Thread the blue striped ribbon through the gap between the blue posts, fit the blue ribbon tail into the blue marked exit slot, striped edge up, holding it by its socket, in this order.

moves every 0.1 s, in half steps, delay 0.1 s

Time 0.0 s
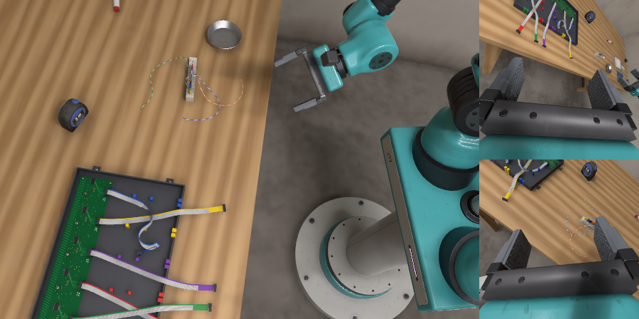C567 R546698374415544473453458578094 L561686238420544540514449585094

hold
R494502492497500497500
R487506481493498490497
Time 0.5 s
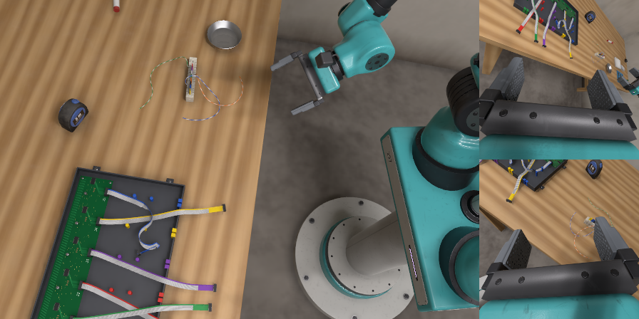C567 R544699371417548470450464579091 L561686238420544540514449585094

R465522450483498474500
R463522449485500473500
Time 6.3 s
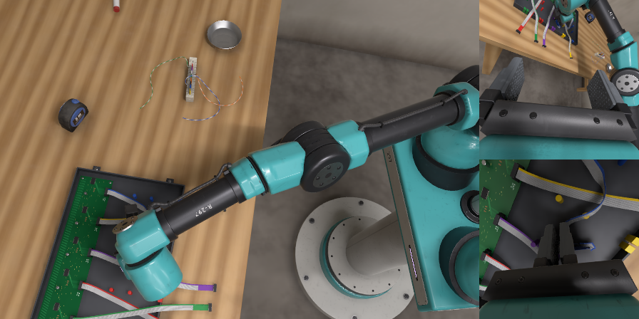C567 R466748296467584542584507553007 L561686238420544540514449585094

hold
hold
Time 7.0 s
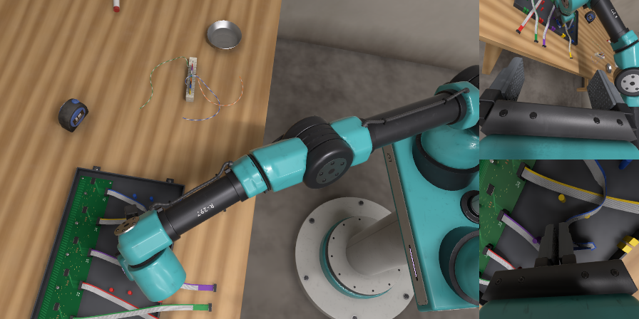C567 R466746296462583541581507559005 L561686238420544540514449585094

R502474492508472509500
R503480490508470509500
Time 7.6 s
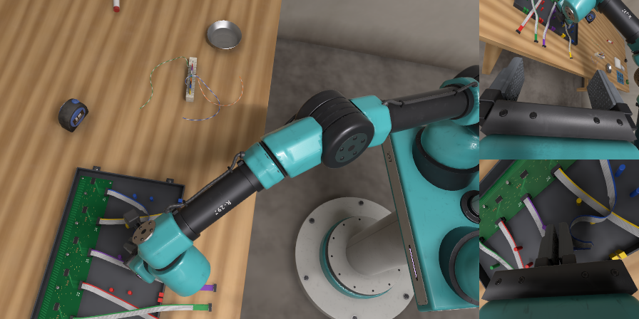C567 R466739293441575531555509583005 L561686238420544540514449585094

R505486491503466511500
R505486489503466511500
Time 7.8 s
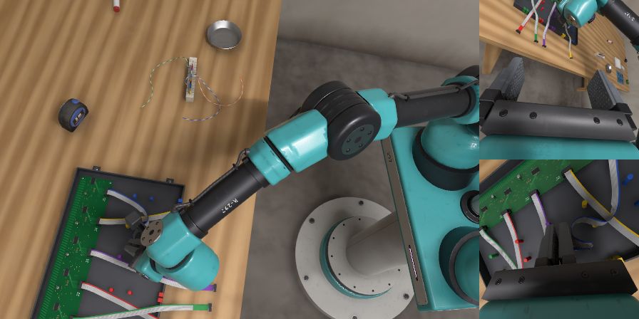C567 R467738292434571524543510590005 L561686238420544540514449585094

R505488489503466511500
R507488492501466511500
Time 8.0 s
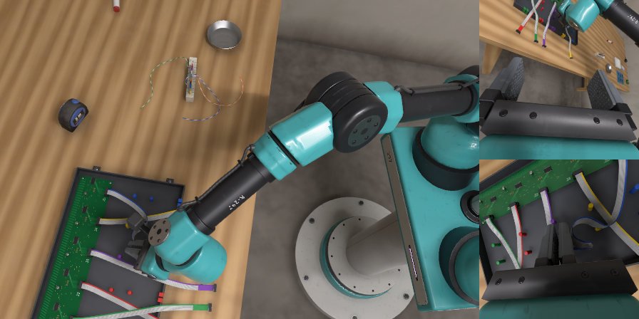C567 R468736291428568515530510595005 L561686238420544540514449585094

R506486493501466511500
R506488493502464509500
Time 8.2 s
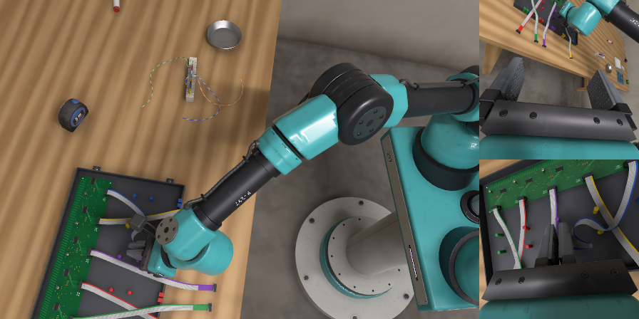C567 R468735290424565506517511598005 L561686238420544540514449585094

R507490496502464509500
R506488500500466508500
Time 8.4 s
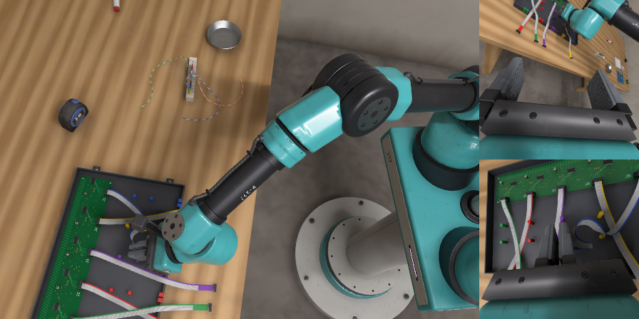C567 R469734289422562496503510599005 L561686238420544540514449585094

R508490502500466506500
R507490504498466506500
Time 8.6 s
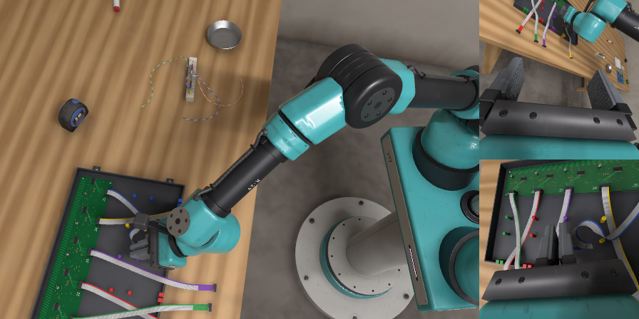C567 R470732289421560485489510599005 L561686238420544540514449585094

R507490504498466506500
R509490505499464504500
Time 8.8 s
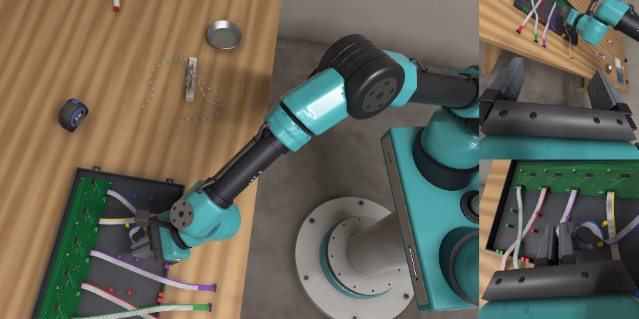C567 R471731290422558474476511597005 L561686238420544540514449585094

R509492505499464502500
R508492507499466502500
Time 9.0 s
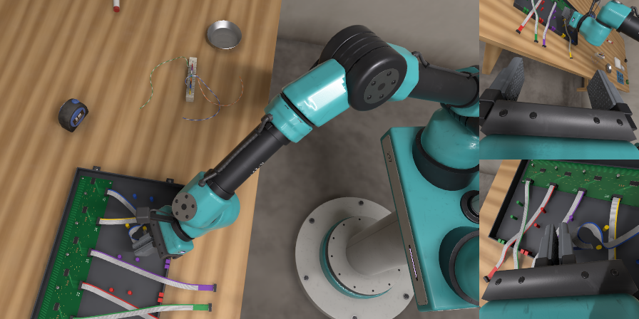C567 R472730290426557464463510592005 L561686238420544540514449585094

R509496505501474502500
R505498504500482500500
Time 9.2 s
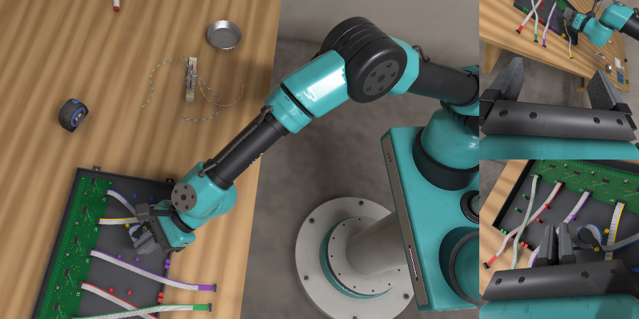C567 R473730291431556455452510587005 L561686238420544540514449585094

R502496501501486498500
R501496502502486499500
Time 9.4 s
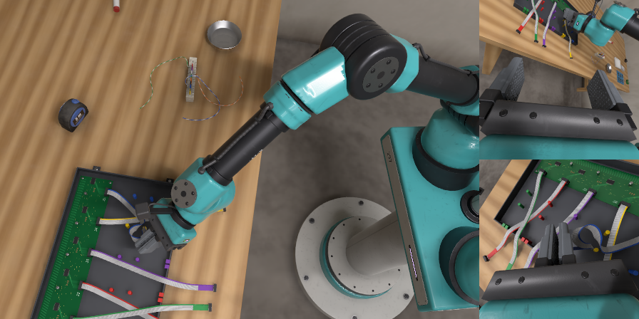C567 R473729291433556451447510584005 L561686238420544540514449585094

R504496501502486499500
R503494505503480497500
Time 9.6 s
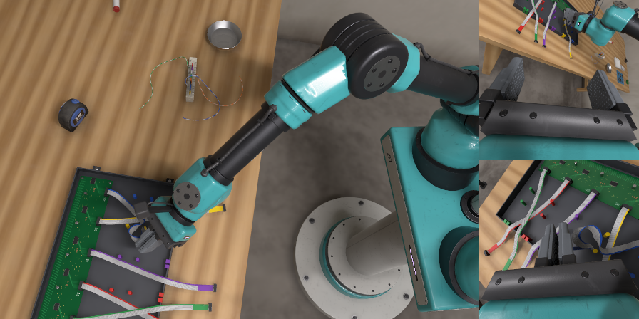C567 R473729291436557448442509581005 L561686238420544540514449585094

R506492508503470497500
R507492512505466497500
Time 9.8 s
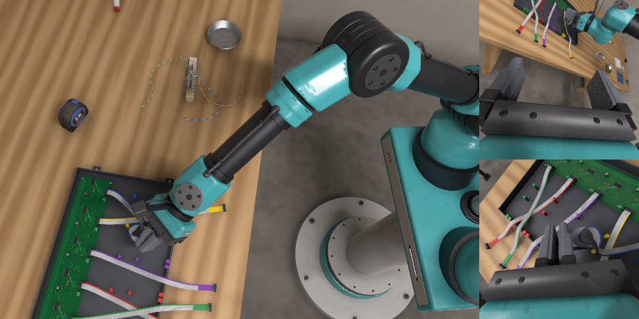C567 R474728292442558443435509575005 L561686238420544540514449585094

R504494514506466495500
R504494516507466496500
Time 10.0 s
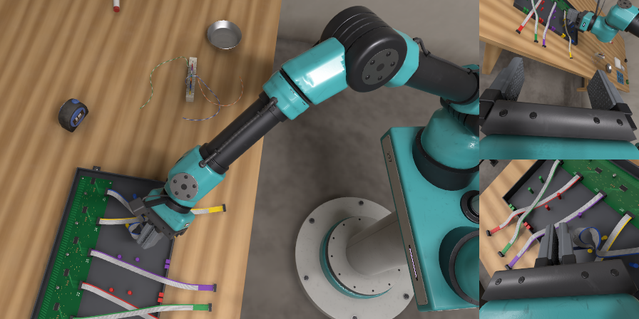C567 R475727293451560437426509566005 L561686238420544540514449585094

R503494518510466495500
R503494518510466495500
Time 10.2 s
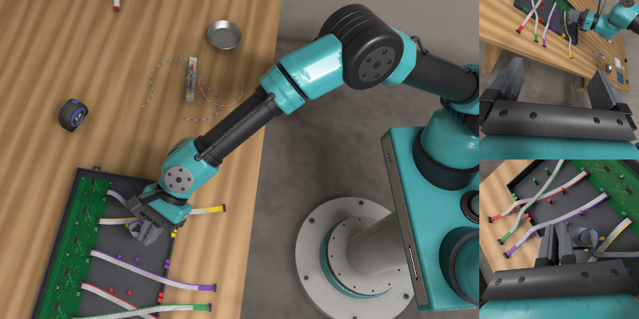C567 R475727295460563433418508556005 L561686238420544540514449585094

R503494518510466495500
R503494520512468493500
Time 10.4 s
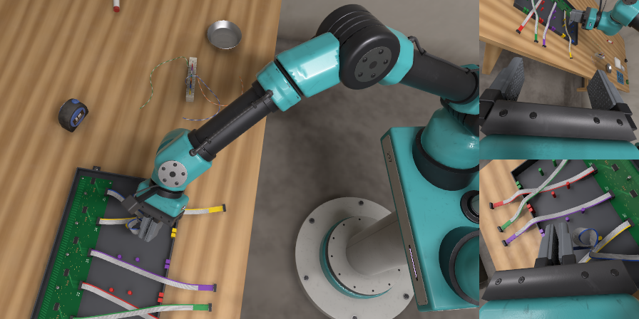C567 R475726297471566431411508545005 L561686238420544540514449585094

R503494518514468494500
R502496515512472495500
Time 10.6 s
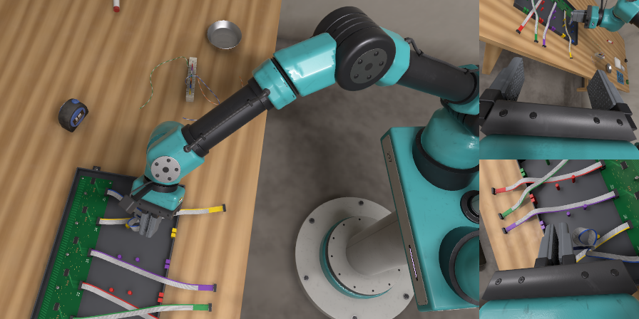C567 R476725299481570432406508534005 L561686238420544540514449585094

R501498511507480496500
R500498506505490497500
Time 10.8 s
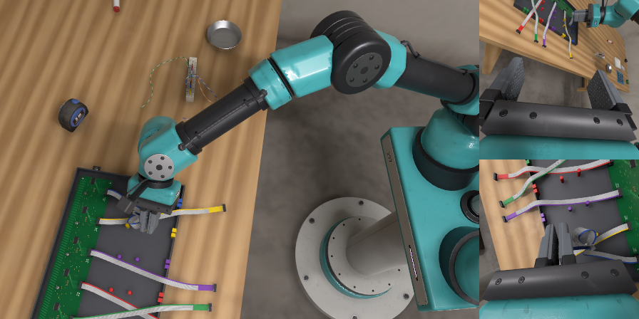C567 R476725301489573433404508525005 L561686238420544540514449585094

hold
hold
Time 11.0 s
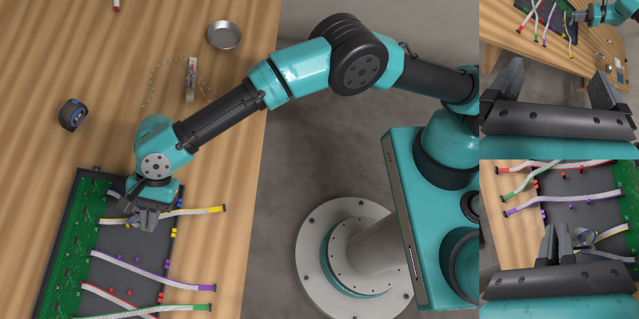C567 R476725301491574434403509523005 L561686238420544540514449585094

R500500500
hold
R500500508502494501500
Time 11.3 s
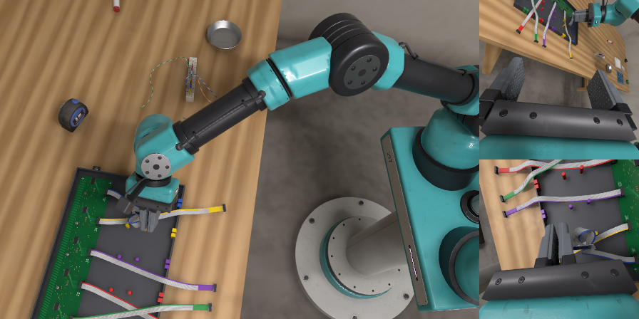C567 R476725301491574434403509523005 L561686238420544540514449585094

R498500520504486499500
R498500535507478498500
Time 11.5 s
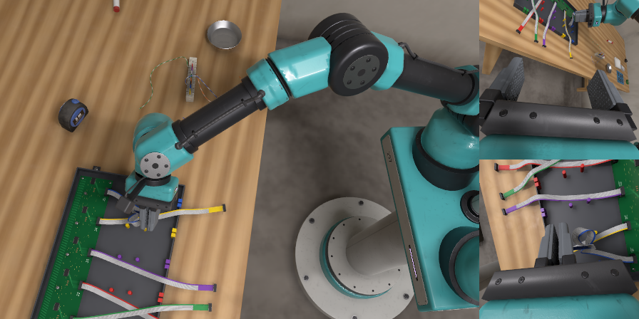C567 R476724302493575434402508520005 L561686238420544540514449585094

R500500544509470498500
R499502552511466499500
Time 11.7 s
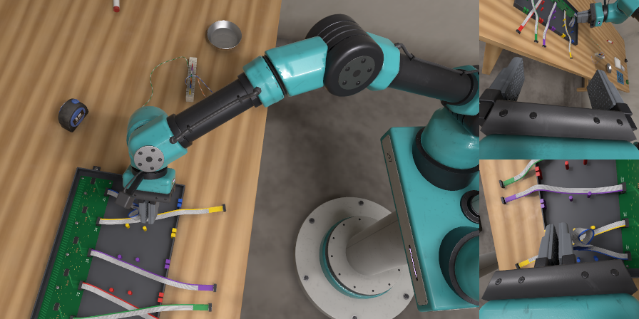C567 R476724307500577436401509510005 L561686238420544540514449585094

R501504554511466499500
R503508555513466500500
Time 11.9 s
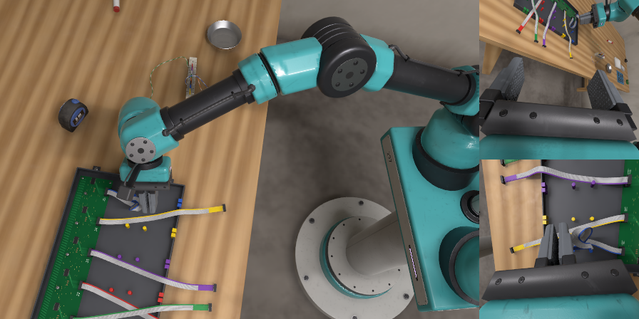C567 R476725313508580440400509498005 L561686238420544540514449585094

R504514557513466500500
R503518559512466501500
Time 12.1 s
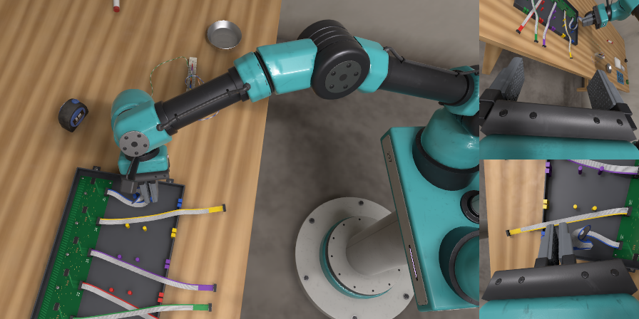C567 R476726319516582446402509485005 L561686238420544540514449585094

R505522560512466501500
R507528562512466501500
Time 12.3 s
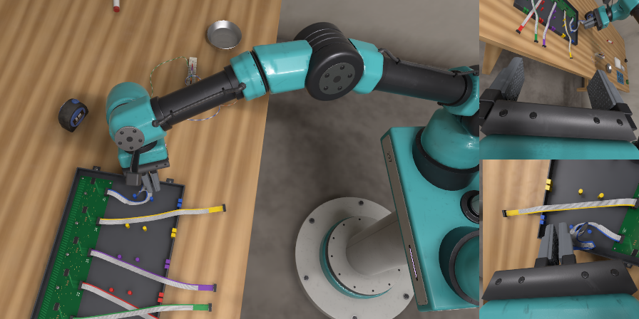C567 R477728325522585452404509473005 L561686238420544540514449585094

R506528564510466501500
R504530564510464501500
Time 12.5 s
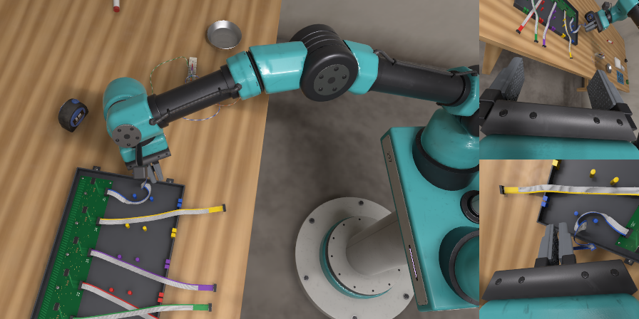C567 R477731333527587458408510461005 L561686238420544540514449585094

R504532566510464501500
R503530568510466503500
